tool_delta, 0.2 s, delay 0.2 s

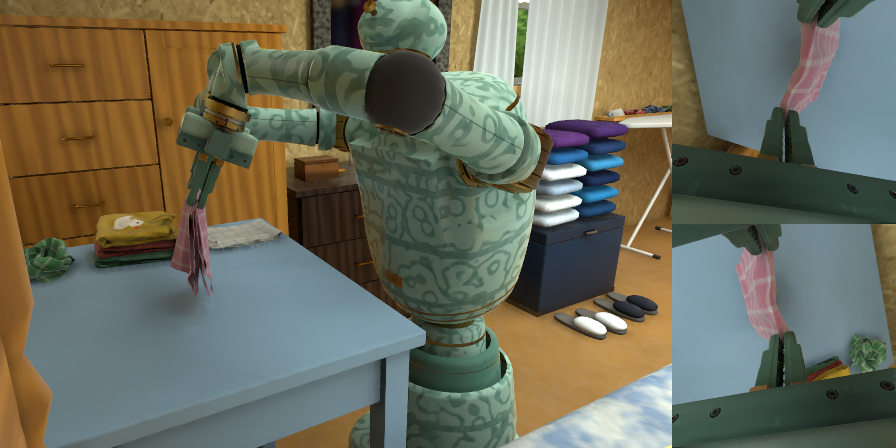R -244 189 845, -32 90 -29, -87 -40 -27, 4. L -217 190 749, -37 92 -12, 88 39 27, 5. Base. Camera 1204, 0 30 95, 100 1 0

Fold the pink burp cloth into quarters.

R477522506491501478496 L524495503513498481501 B500500500
